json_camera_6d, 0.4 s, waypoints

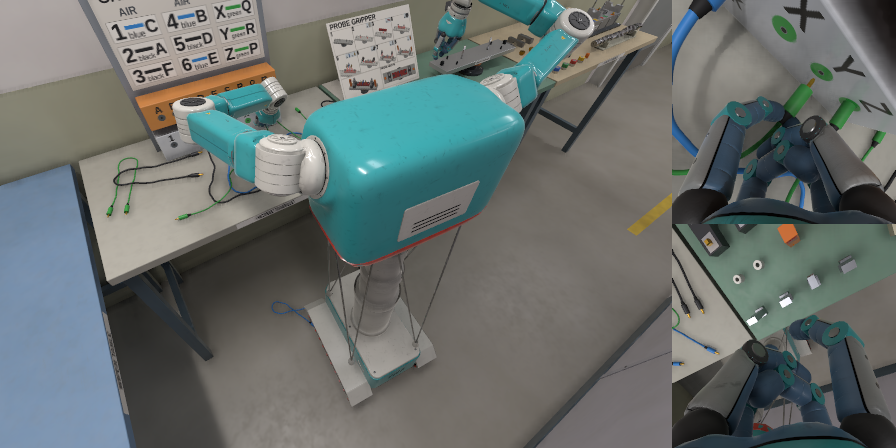R 341 -559 1066, -16 50 85, 71 66 -25, 0, tips 0 17 96, 15 0 123, 0 -16 68, -15 0 123. L -261 -368 1186, -32 15 94, -45 -89 -1, 0, tips 0 -18 96, 9 0 121, 0 16 69, -7 0 121. Base. Camera 1597, 1 -62 -78
{"right": {"position": [0.341, -0.559, 1.066], "rotation": [0.687, -0.561, 0.462, 0.709, 0.658, -0.255], "gripper": 0.000, "thumb": [0.000, 0.017, 0.096], "index": [0.015, 0.000, 0.123], "middle": [0.000, -0.016, 0.068], "ring": [-0.015, 0.000, 0.123]}, "left": {"position": [-0.261, -0.368, 1.186], "rotation": [-0.833, 0.426, -0.352, -0.450, -0.893, -0.013], "gripper": 0.000, "thumb": [0.000, -0.018, 0.096], "index": [0.009, 0.000, 0.121], "middle": [0.000, 0.016, 0.069], "ring": [-0.007, 0.000, 0.121]}, "base": [0.000, 0.000, 0.000]}

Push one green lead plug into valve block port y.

{"right": {"position": [0.341, -0.559, 1.066], "rotation": [0.687, -0.561, 0.462, 0.709, 0.658, -0.255], "gripper": 0.000, "thumb": [0.000, 0.023, 0.084], "index": [0.015, 0.000, 0.123], "middle": [0.000, -0.016, 0.075], "ring": [-0.015, 0.000, 0.123]}, "left": {"position": [-0.265, -0.374, 1.191], "rotation": [-0.833, 0.425, -0.354, -0.446, -0.895, -0.024], "gripper": 0.000, "thumb": [0.000, -0.024, 0.085], "index": [-0.002, 0.000, 0.115], "middle": [0.000, 0.017, 0.076], "ring": [0.005, 0.000, 0.113]}, "base": [0.000, 0.000, 0.000]}
